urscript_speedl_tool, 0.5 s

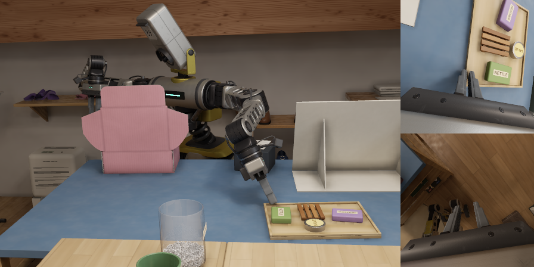R -460 397 2020, -10 99 -13, -80 -1 60, 30. L 178 512 1271, 40 87 -28, -14 -25 -96, 6. Base. Camera 537, -1 24 97, 100 4 0

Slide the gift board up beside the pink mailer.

speedl(in_tool([0.000, 0.000, 0.000, 0.00, 0.00, 0.00]), a=5) # right
rq_move(185) # right
speedl(in_tool([-0.104, -0.007, -0.050, 0.05, -0.22, 0.02]), a=5) # left
rq_move(255) # left
set_base([0.000, 0.000, 0.000])
